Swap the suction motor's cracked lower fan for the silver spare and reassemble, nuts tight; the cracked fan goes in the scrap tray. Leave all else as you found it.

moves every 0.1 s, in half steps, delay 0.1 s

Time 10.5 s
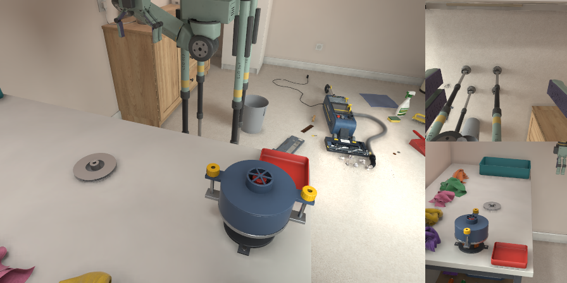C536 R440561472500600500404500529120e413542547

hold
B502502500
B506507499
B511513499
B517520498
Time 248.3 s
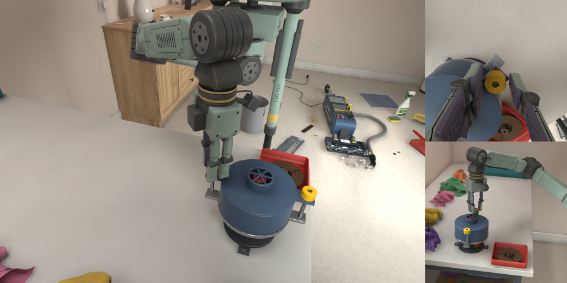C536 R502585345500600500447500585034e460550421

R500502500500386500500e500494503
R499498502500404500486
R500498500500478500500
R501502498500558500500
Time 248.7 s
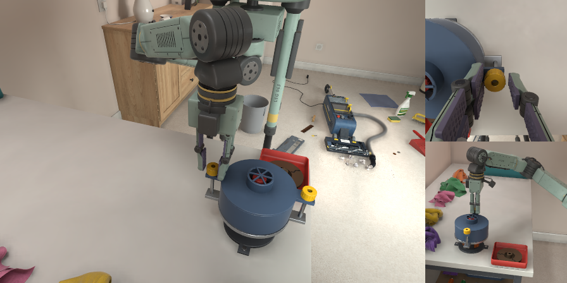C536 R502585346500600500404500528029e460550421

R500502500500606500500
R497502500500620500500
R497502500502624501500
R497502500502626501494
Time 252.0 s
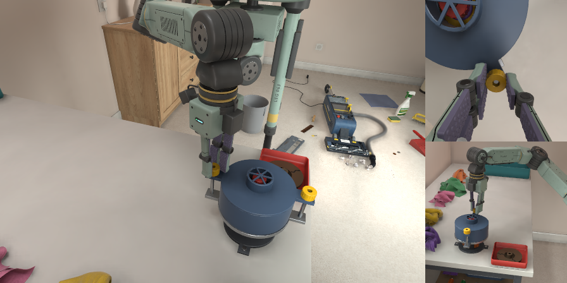C536 R503585345500600500432500426023e464536426

R497500500500414500500
R497502500500390500500
R500500500502380501500
R503500500502376501500
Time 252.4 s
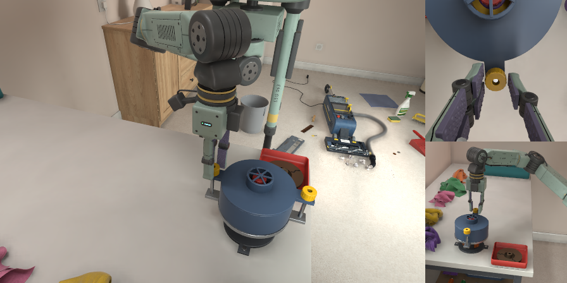C536 R502585346500600500476500403034e461543424

R500500500500376500500
R500500500500374500500
R500500500500376500500
R500502500500376500500
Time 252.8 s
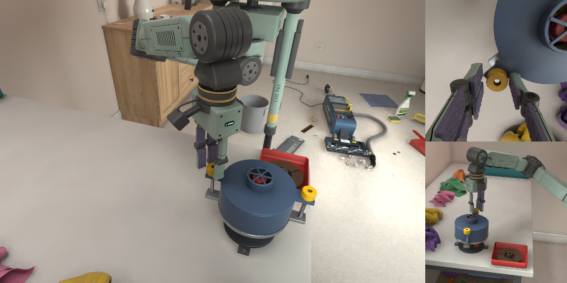C536 R502585345500600500561500421034e460549421

R500500500500374500500e498510496
R500500500500376500500e502488504
R502500501500374500500e502488504
R500500500500374500500
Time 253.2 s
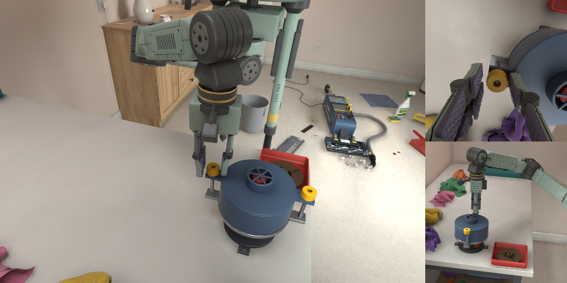C536 R502585345500600500600500497034e460551421

R500500500500376500500e500496500
R500500500500378500500
R500498500500374500500e500502500
R500502500500376500500e502496501
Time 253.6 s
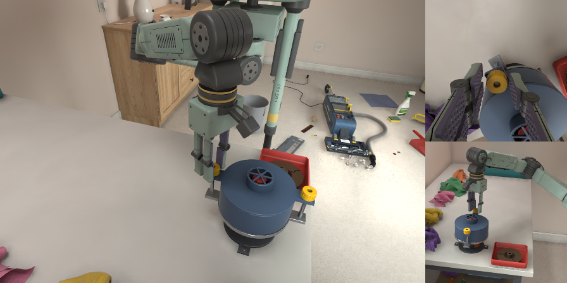C536 R502585346500600500564500577034e460550421

R500500500500378500500
R500498500500378500500e500494503
R500502500500376500500e500498500
R500500500500376500500e500502500
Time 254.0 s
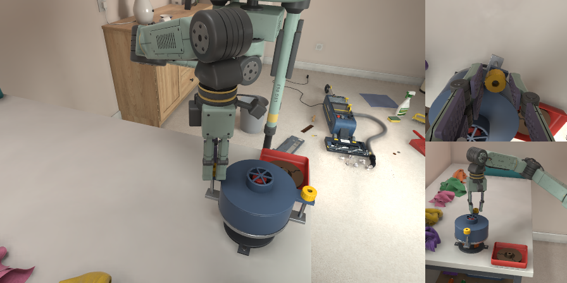C536 R502585345500600500481500598034e460551421

R500500500500376500500e502496501
R500500500500384500500
R500500500500404500486
R500502500500478500500
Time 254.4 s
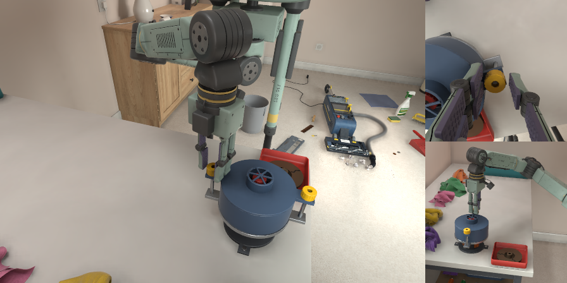C536 R502585346500600500413500548034e460550421

R500500500500558500500
R500498500500604500500
R500498500500620500500e506464512
R498498499500624500500
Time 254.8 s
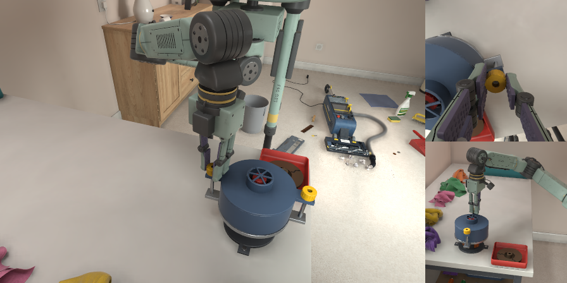C536 R502586346500600500425500566024e460549421

R498498499500626500495
R498498499500626500500
R498498499502624501500e507480508
R498498499502624501500e505490504
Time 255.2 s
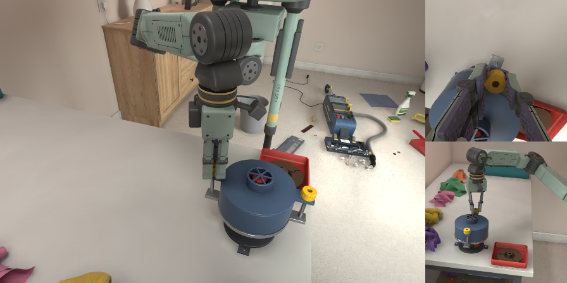C536 R503586346501600500505500600023e461542424

R497498500500622503500e501500498
R497498500499622502500e500500500
R497498500500626500500e498502499
R497498500500624500500e500500500
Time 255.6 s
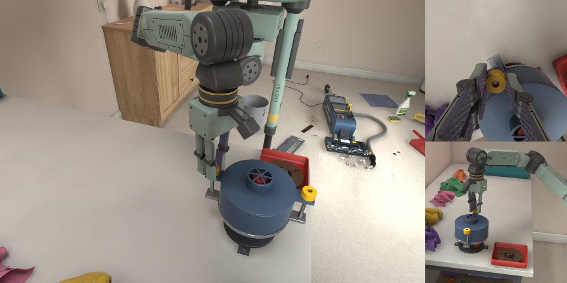C536 R503586345500600500581500559023e462542424

R497498500500626500500e502494501
R497498500502626501500e500498503
R497498500502624501500e501498498
R497498500502624501500e500504497
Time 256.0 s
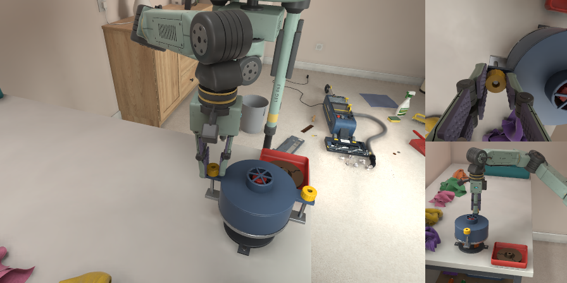C536 R503586345500600500596500473023e462541425

R499498502502624501500e500500500
R499498502502624501500e500504500
R499498502502626501500
R499498502502628501500e500500500
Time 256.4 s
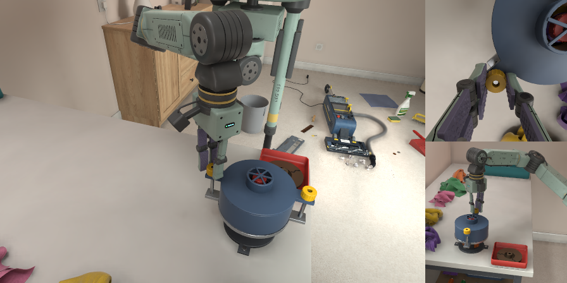C536 R502586345500600500541500409023e462542424

R499498502500626500500
R499498502500616500500e505484506
R499498502500602500500
R499498502502564501500
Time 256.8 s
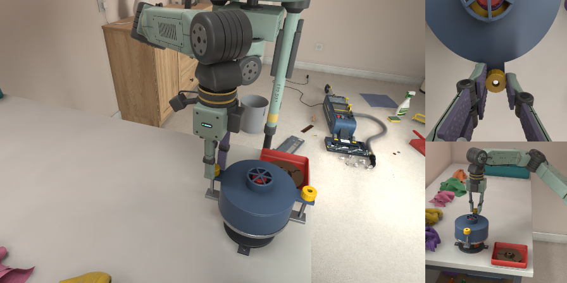C536 R502586345500600500455500411023e462539425

R500498500502524501500
R500498500500506500500
hold
R500498500500500500500
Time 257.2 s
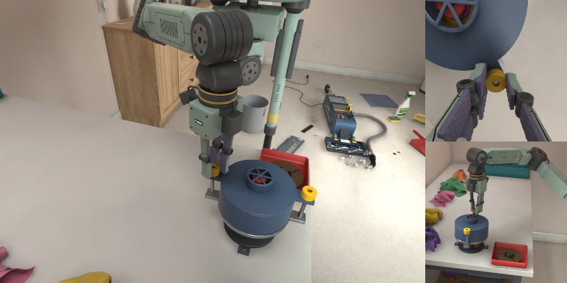C536 R502586345500600500431500427023e463537426

R500498500500492500510
R500498500500458500500
R500500500500418500500
R500502500500390500500
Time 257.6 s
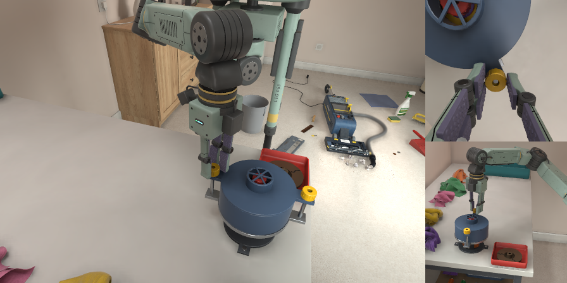C536 R502585345500600500440500420031e463538426

R500502500500380500500
R500500500500376500500e489538484
R500500500500376500500
R500500500502376501500
